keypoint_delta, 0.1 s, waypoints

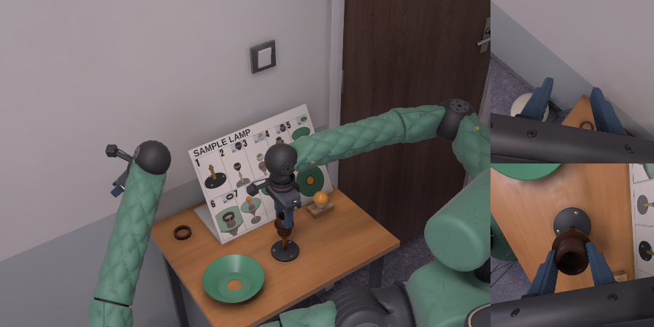R 30 1090 1148, 0 100 0, -48 0 88, 38. L -394 935 1147, -56 71 43, 52 -10 85, 51. Camera 1220, -4 61 79, 100 7 0

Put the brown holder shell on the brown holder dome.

R499502501465501530537501466 L500499500
